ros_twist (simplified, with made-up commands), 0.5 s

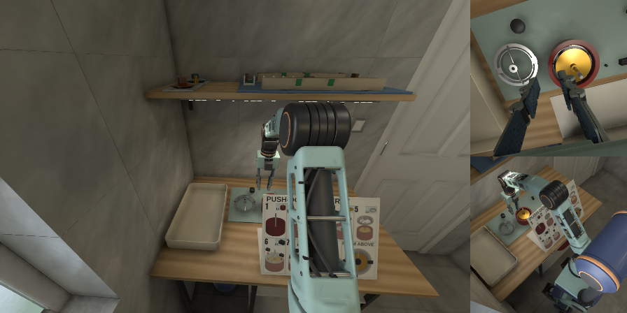R 577 -59 169, 1 0 -100, -14 -99 0, 35. Base. Camera 10 128 687, 85 -7 -52, -8 -100 0

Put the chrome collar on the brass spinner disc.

twist: {linear: {x: 0.050, y: 0.142, z: -0.120}, angular: {x: 0.00, y: 0.00, z: 0.05}}
gripper: {position: 0.035}
cmd_vel: {linear: {x: 0.000, y: 0.000}, angular: {z: 0.000}}
